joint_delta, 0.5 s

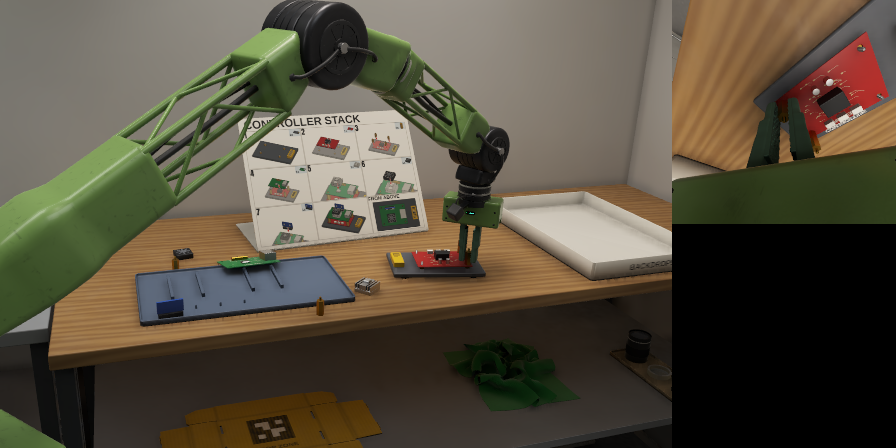R joints 15 57 66 0 58 -28, 1035 -266 845, -1 1 -100, -22 97 1, 12. Torso joints 580. Base. Camera -244 -797 1402, 78 52 -33, 56 -83 2

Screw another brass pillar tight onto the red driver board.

R500501498499503958494
